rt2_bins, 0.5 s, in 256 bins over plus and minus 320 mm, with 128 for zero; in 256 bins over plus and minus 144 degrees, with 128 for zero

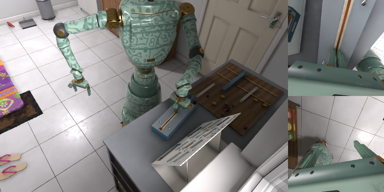R 102 -523 682, 0 0 -100, -56 -83 0, 110. L 574 51 870, 0 1 -100, -81 -58 0, 5. Base. Camera 1238 -353 1798, -65 19 -73, 24 97 3

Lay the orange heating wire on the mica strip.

0 128 128 128 128 128 128 0 128 128 131 128 128 128 221 128 128 128
